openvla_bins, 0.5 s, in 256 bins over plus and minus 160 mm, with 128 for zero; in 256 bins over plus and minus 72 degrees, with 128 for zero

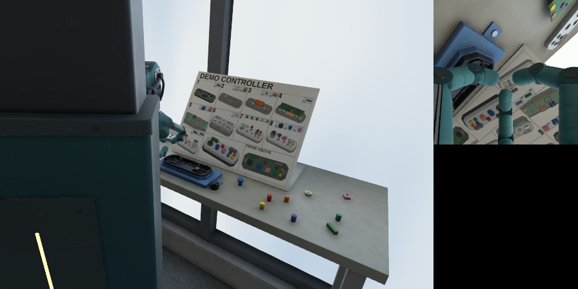R -150 0 786, 18 46 87, 23 -88 42, 20, tips 0 -18 137, 16 9 137, -16 9 136. Base. Camera 376, 6 -92 -38

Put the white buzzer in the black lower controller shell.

107 121 139 132 157 182 35 128 128 128 128 128 128 128 128 128 128 128 128
